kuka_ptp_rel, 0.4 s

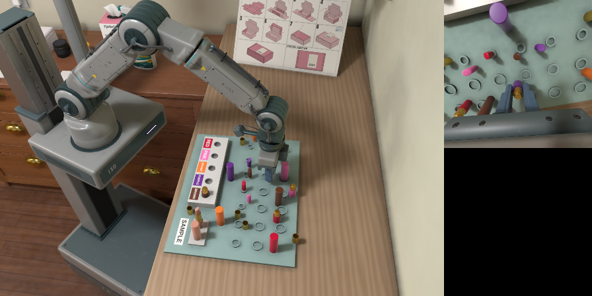R joints -9 42 3 87 -2 51 -3, 627 106 49, 0 0 -100, -26 97 0, 19. Torso joints 515. Camera 927 -548 912, -39 57 -72, 86 51 -6

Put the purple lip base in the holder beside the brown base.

PTP_REL {A1 2.48, A2 -10.91, A3 0.22, A4 9.73, A5 0.45, A6 1.22, A7 -2.28}
GRIP(16.7)
